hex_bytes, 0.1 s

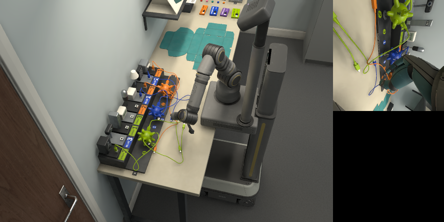R -17 1372 1110, 30 68 67, -95 19 24, 14, tips 12 21 104, 13 58 105, 5 37 63. Base. Camera 1491, -5 77 64, 100 7 0

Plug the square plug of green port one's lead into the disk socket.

86D7EB8807A380C83ED39800800800800800800800800800800800800
